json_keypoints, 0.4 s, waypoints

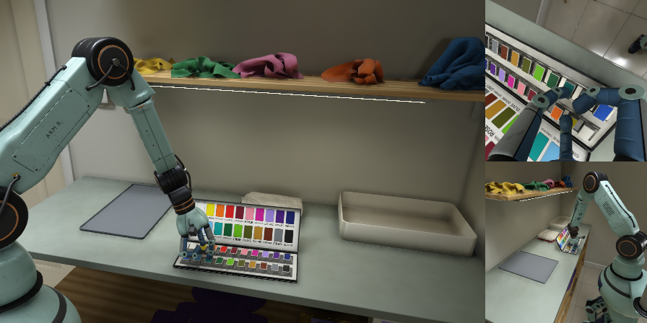R 333 -318 851, -3 -42 -91, 7 91 -42, 11, tips 0 -2 147, 16 9 108, -17 9 109. Base. Camera -494 -592 1476, 91 20 -36, 22 -98 2
{"arm": {"points": [336.7, -267.8, 960.1, 331.8, -331.6, 857.4, 334.0, -303.8, 844.6], "thumb": [0.0, -2.2, 147.0], "index": [16.4, 9.3, 108.3], "middle": [-16.6, 9.4, 108.7]}, "base": [0.0, 0.0, 0.000]}

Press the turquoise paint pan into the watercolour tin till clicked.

{"arm": {"points": [337.2, -269.8, 952.9, 331.8, -331.9, 849.3, 333.9, -304.5, 837.2], "thumb": [0.0, 0.8, 147.0], "index": [17.1, 9.5, 108.5], "middle": [-16.4, 9.5, 108.9]}, "base": [0.0, -0.2, 0.000]}
